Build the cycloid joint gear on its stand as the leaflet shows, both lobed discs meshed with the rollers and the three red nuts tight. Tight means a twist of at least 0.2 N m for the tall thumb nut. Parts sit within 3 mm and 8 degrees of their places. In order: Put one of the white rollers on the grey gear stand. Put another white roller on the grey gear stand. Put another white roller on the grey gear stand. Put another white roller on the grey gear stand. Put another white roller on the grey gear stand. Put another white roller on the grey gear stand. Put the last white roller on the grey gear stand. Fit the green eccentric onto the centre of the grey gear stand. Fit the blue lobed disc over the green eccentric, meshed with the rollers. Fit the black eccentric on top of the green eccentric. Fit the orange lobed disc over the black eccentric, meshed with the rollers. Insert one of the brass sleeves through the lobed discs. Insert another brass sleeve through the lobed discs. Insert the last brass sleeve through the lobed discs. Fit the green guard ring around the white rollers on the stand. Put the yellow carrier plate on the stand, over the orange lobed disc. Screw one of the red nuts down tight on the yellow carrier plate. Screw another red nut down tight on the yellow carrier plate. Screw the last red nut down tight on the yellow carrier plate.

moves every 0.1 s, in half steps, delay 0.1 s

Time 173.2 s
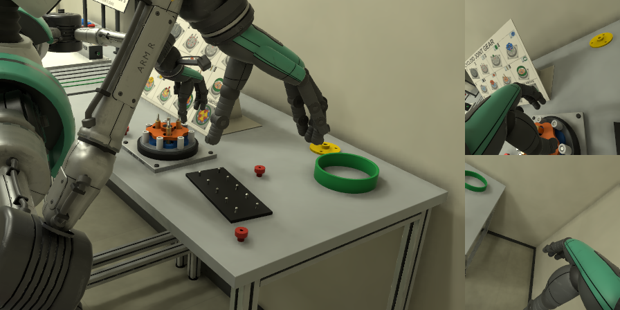C524 R516565412501600500594499533096t515488623i521606624m504606625r487607622l472604602e461585366 L491626585509599512455514412054t515488625i523418625m506420625r490460566l479461559e408589609

L601516461511520490500t500490500i500512500m500512500
L603516461511520490500t500491500i500512500m500512500e576514472
L601518461511518490500t500491500i500510500m500505500
L601516461511518490500t500497500i500505500m500505500
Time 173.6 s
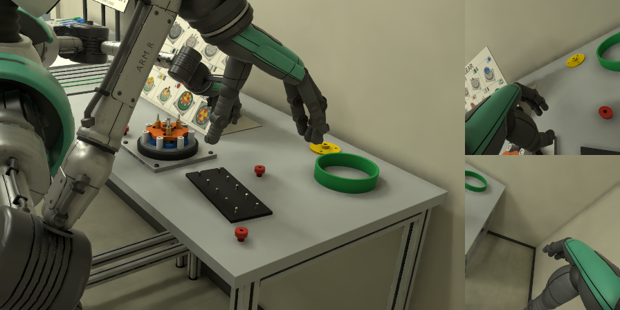C524 R516564412501600500594499533096t515488623i521606624m504606625r487607622l472604602e461585366 L512629578516597518445524420028t515476625i523433625m506433625r490460566l479461559e424593603

L601518461511520490500t500496500i500503500m500502500
L601518461511520490500t500498499m500502499
L601518463511520490500t501493498i500504499m500504498r500500498l500500499e562506456
L601518463511518490500t500499500i500501500m500501500r500499500l501500500e559504452
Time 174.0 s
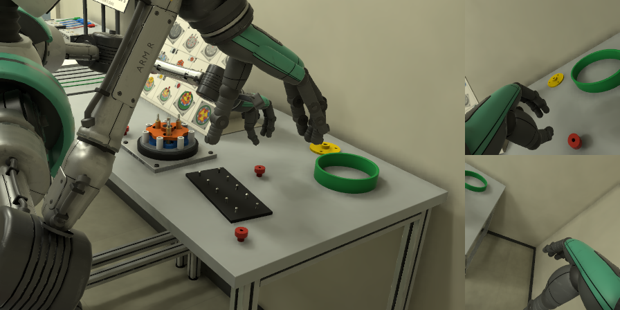C524 R516565412501600500594499533096t515488623i521606624m504606625r487607622l472604602e461585366 L533633570524595522437532430020t515471624i523436625m506436625r490460566l479461559e438596594

L601516463511518490500t500496500i500502500m500502500r500500499e557504448
L601516461511520490500t500493498i500503499m500503499r500499498l500499498
L600516464509520491500t500501500i500499500m500498500r500500501l500500501
L594516465509518491500m500497501l500500501
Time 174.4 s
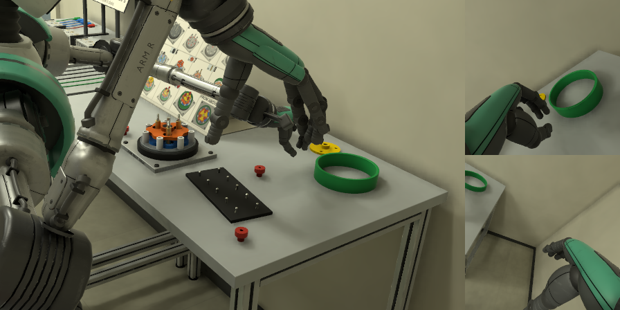C524 R516565412501600500594499533096t515488623i521606624m504606625r487607622l472604602e461585366 L554636563532591526430541441012t515466623i523439624m506439624r490459564l479461558e450597582

L582516471509516491500
L552510482t500502501
hold
hold
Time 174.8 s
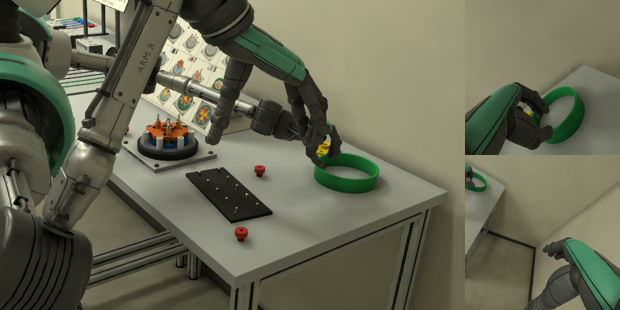C524 R517565411501600500594499533096t515488623i521606624m504606625r487607622l472604602e461585366 L566638558537589527428545448020t515471624i523436625m506436625r490460566l479461560e455598574

hold
hold
L500524502
L498546502e499512496
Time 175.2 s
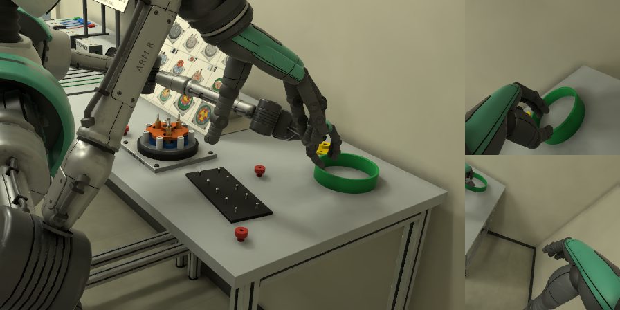C524 R516564412501600500594499533096t515488623i521606624m504606625r487607622l472604602e461585366 L566639559537589527428546448020t515471624i523436625m506436625r490460566l479461560e455599574

L498550502e499514494
L498536502
L498520500500502500500
hold
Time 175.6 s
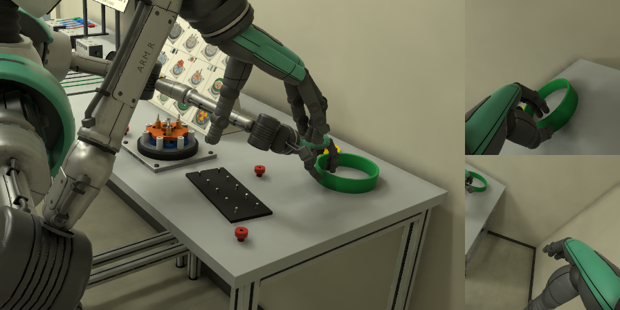C524 R516564412501600500594499533096t515488623i521606624m504606625r487607622l472604602e461585366 L566648559537589526428546448020t515471624i523436625m506436625r490460566l479461560e455601573

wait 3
Lt500497500i500502500m500503500
Lt500495500i500504500m500505500
L500500500t500495500i500504500m500505500
Lt500495500i500504500m500505500
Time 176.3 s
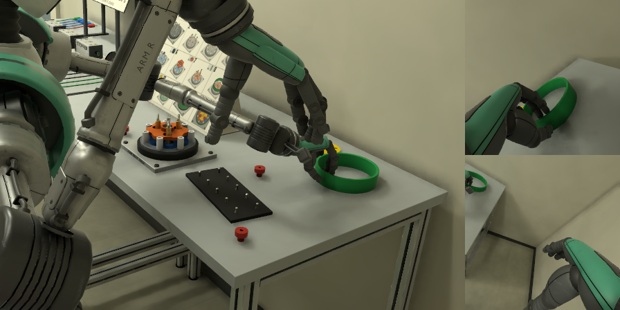C524 R516565412501600500594499533096t515488623i521606624m504606625r487607622l472604602e461585366 L566648559537589526427546449014t515467624i523439625m506439625r490460566l479461560e455601573

Lt500495500i500504500m500505500
Lt500495500i500505500m500505500
Lt500500499i500505500m500501500
Lt500498499i500501500m500502499
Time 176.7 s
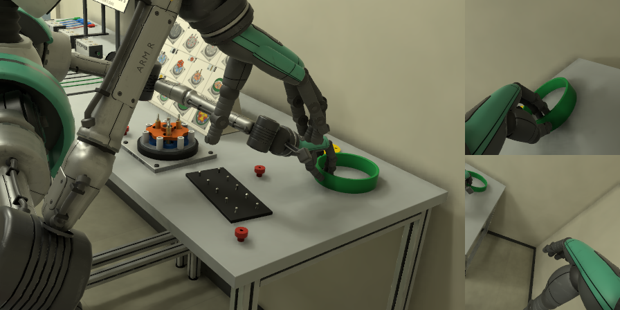C524 R516565412501600500594499533096t515488623i521606624m504606625r487607622l472604602e461585366 L566648559537589526427546449006t515464625i524443626m506443626r490460566l479461560e455601573

Lt501491497i499503498m500505497r500500499l500500499
Lt502483495i499505497m499508496r500500497l500500497
Lt502480493i498508497m499509496l501500497
Lr500500497
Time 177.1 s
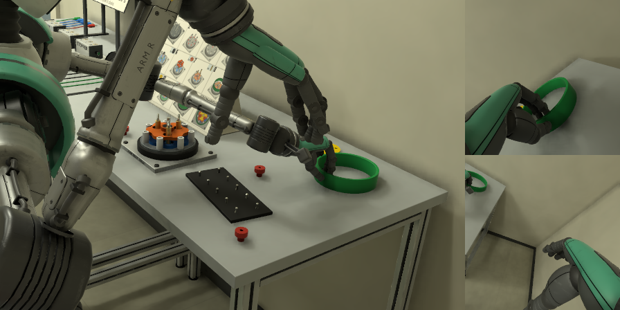C524 R516565412501600500594499533096t515488623i521606624m504606625r487607622l472604602e461585366 L566648559537589526427546449004t515462624i524443625m506444625r490460564l478461558e455601573

Lm500510495r500500497l501499498
Ll501500498
L500496500m499510495r500500497l500500498
L500486500r500500497l500500498
